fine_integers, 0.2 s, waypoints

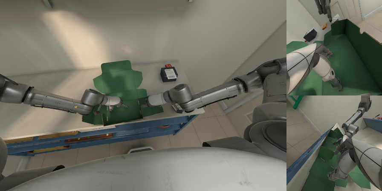R 417 -92 900, 28 19 -94, -2 98 19, 46, tips 12 8 133, 16 93 134, 6 47 80, -11 44 72. L 469 121 814, 0 0 -100, -24 97 0, 74, tips 9 11 133, 16 -113 134, 6 -47 80, -11 -44 72. Base. Head -8 56. Camera 121 -11 1478, 55 -8 -83, -14 -99 0
41652,-9242,90014,92,28433,2786,4591,1171,803,13294,1618,9312,13430,643,4715,8012,-1059,4352,7152,46920,12081,81351,-3741,31159,-34,7418,869,1051,13288,1611,-11271,13406,625,-4705,8026,-1074,-4358,7171,0,0,0,-1397,9791

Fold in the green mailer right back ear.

45685,-12524,89027,895,29093,3338,4601,1175,789,13293,1637,9364,13432,654,4717,7948,-1035,4351,7174,47018,12211,80461,-3752,31215,-41,5953,967,120,13581,1691,-10983,13506,623,-4706,8018,-1073,-4357,7179,1,-6,-2,-1398,9762
